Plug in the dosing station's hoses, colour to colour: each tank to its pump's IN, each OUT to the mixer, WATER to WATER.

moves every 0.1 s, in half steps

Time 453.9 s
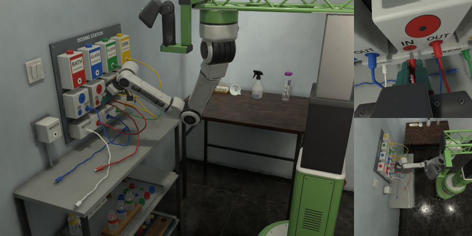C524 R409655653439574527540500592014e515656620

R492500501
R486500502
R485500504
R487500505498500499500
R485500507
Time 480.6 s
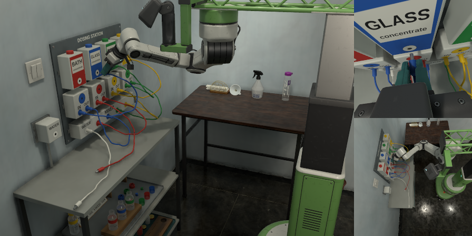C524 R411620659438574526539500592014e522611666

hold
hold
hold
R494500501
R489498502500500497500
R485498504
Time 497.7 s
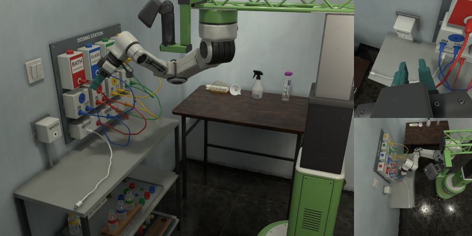C524 R411616598434575495492501600023e499619653

R516564401499464502500
R519564401498464499500e504552463
R518564402498462499500
R514566404500462500500
R513570406500462500500
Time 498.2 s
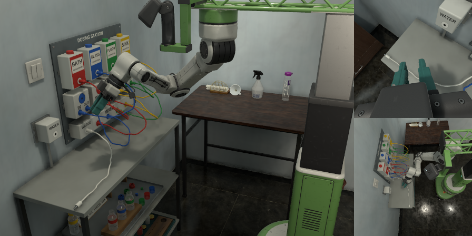C524 R416636569441575470456501590023e500632644

R508574410499462502500
R500576414499462502500e496522475
R495580418500464500500e486512478
R490584421498464499500
R483586427498462499500
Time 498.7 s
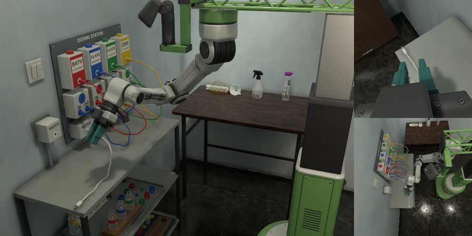C524 R415657547454575452428501570023e497637637

R480586432500462500500
R479588433500464500500
R479588433499464502500
R478588438499468502500
R479588443500472500500e451490458
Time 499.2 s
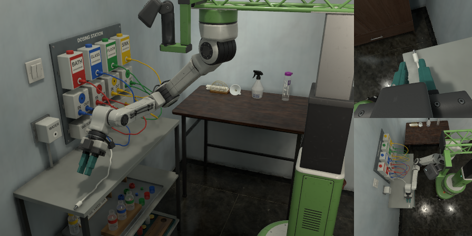C524 R410681529472574439410501543023e487637628

R484584454500480500500e460494459
R487574466500488500500
R492556477498494499500
R495536487
R498516496
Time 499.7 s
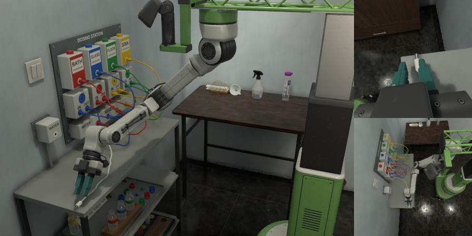C524 R407697522478574437406502535023e480637618

hold
hold
hold
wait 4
R493510500500490503500
R487520501502480504500
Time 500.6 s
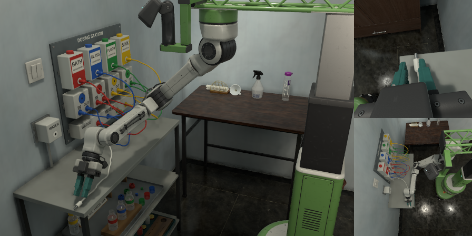C524 R406699522480574436405500531023e479637618

R484524498503476502500
R487522498502476501500
R492522494
R496520495
R501516496
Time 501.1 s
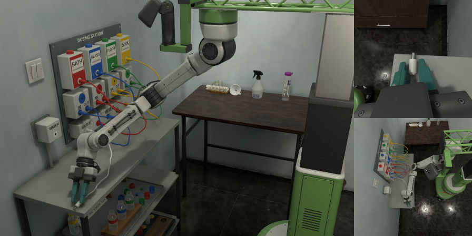C524 R404704521488575435402500518023e472633613

R500508497500500500500
hold
hold
R502498501500500500477
hold
hold
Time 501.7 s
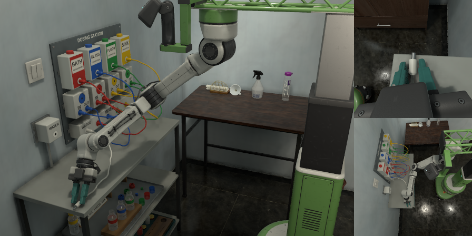C524 R404705521488575434402500518023e472633612

R500500500
hold
hold
R500496500
R500476500e495488511
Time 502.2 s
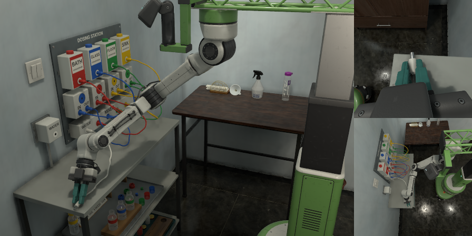C524 R404705520488575434402500518014e472633612

R500450500500502500500e494482523
R497426500500512500500e503484534
R497410500500524500500e512492535
R497406500500532500500
R494412501500536500500
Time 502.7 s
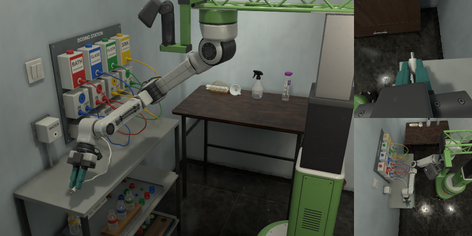C524 R403686521478575437405499533014e474630620

R494416501500540500500
R493416503499540502500
R494418505499540502500
R492422511498540499500
R490430520498540499500e500504493
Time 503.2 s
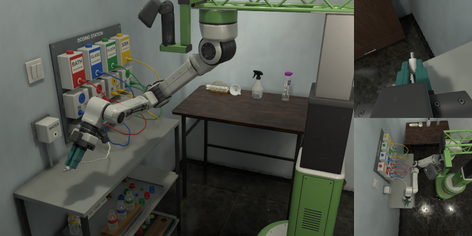C524 R402666522459574448421499561014e478635619

R488440531500540500500e499502494
R486450544502540501500e502504497
R483458554500540500500e504504501
R481468565500540500500e508504506
R479474574500540500500e510506507
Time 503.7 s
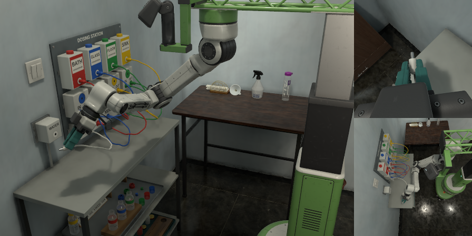C524 R397651535441574468452500588014e479636619

R478480580500540500500e512506511
R477482584500538500500e510504510
R477484587502538501500e510502510
R480484587502540501500e506500509
R480486584500540500500e503498507
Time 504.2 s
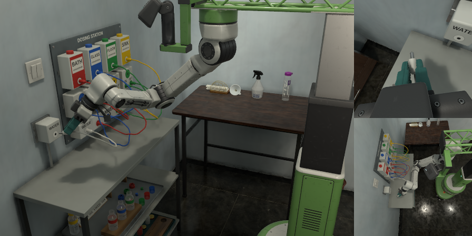C524 R391646557433574491486500599014e481637622

R480492579500540500500e500498503
R482500573500540500500
R484514564500540500500
R485536548500540500500
R484554533502538501500
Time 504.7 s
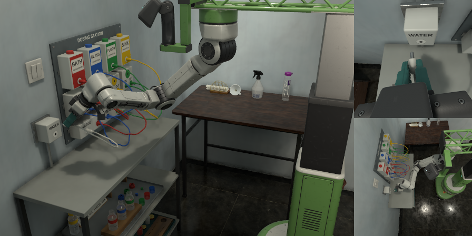C524 R387649576435574515523501597014e482638620

R473564525502530501500e493510475
R462562522500520500500e488500482
R462544519500512500500
R472526512
R485510507
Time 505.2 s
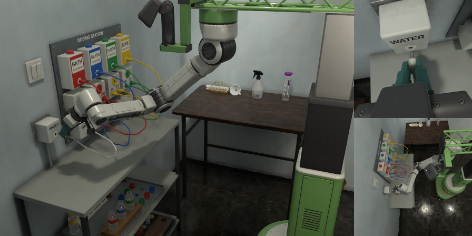C524 R378662581438574527540500592014e480639615

R496502502
hold
hold
hold
R496500502500498497500
R492502504500496497500
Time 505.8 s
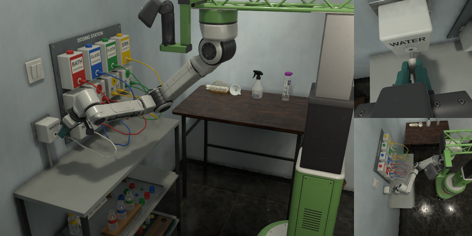C524 R377663582439575526539500592014e480639615

R489500505
R488498506500498500500
R485498507
R484498508
R477500511500500503500
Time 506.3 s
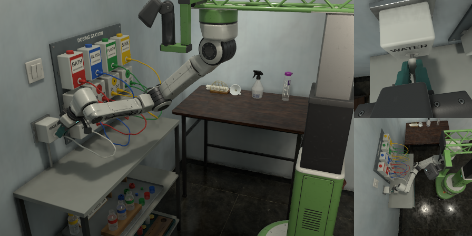C524 R374663583439575525537500593014e478637616

R474500513
R471498514501500506500
R466498517501500508500
R463496518503500510500e491488506
R462496519e491488506
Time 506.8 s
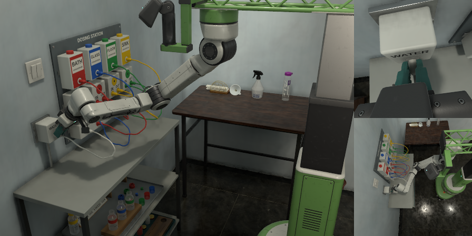C524 R372663584440576525538499593014e476636615

R466496517e494490505
hold
hold
R470496515
R476496513
R484496508
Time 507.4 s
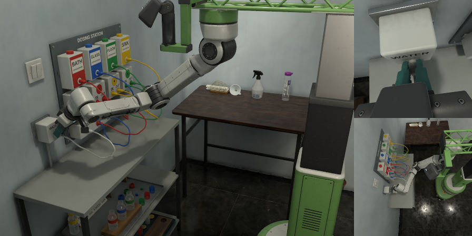C524 R372663584440576525538499593014e476635616

R495498504500498507500
R502498501500498503500
R504498501
hold
hold
R500498500500500500500 B500500500
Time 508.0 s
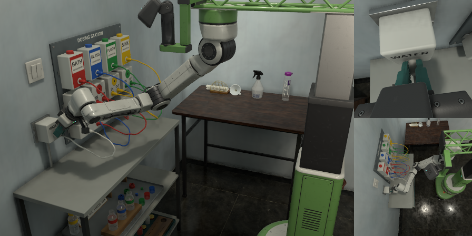C524 R372663584438575525537500593014e477636616

hold
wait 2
R500498500500500500510
R500498500500500500509
hold
hold
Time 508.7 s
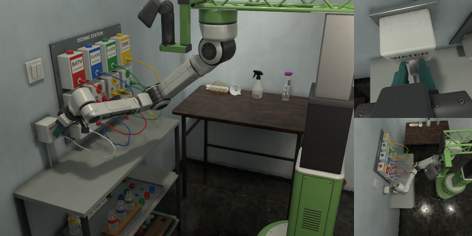C524 R372663584438575525537500593023e477636616

R503500500
R516490494502500501500
R531476488
R547460479
R560448474
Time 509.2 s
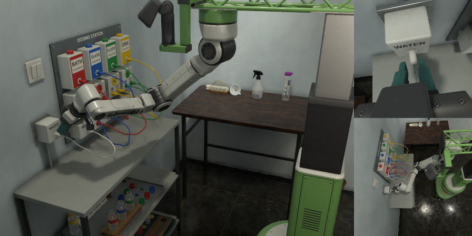C524 R380657581438574525537500593023e479638616

R570442471e511508505
R574442469500500500540e508506503
R575444467500500500540e505506496
R575446467500500500540e503506490
R559458473500500500540e498504489
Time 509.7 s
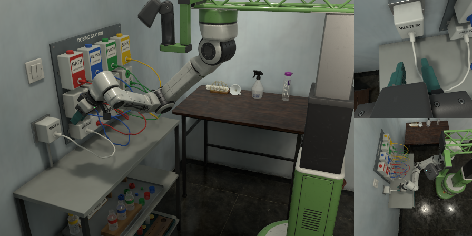C524 R399642572437574525537500593037e481640616

R537474482501502498540e496500492
R525482489501502498540e495500494
R521482491500500500540
R521484491500500500534
R519478484499500502500e473454535
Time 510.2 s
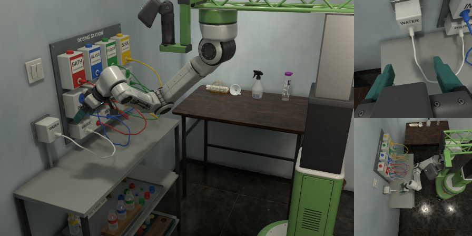C524 R405637569438574525537500593082e480640614

R525478486500500500500e450398580
R540474489e441364590
R550470484e444360568
R543472484e458388539
R530482489e476430517
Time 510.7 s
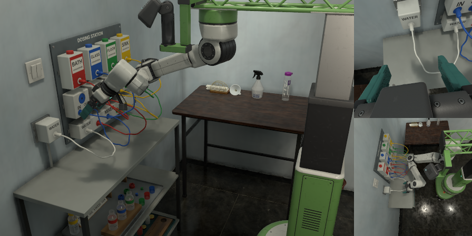C524 R415630565437573525537500593094e467610631

R515492493e488466506
hold
hold
hold
hold
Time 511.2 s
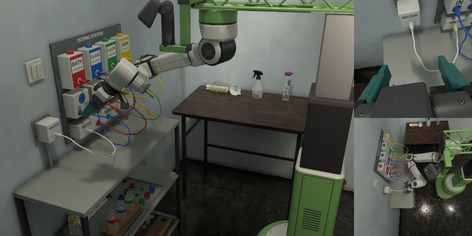C524 R416629565438574525537500593094e466606632

hold
hold
hold
hold
hold
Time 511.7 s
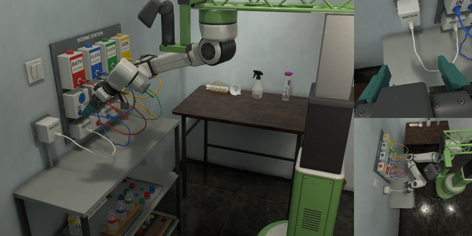C524 R416630565438574525537500593094e466606632

done
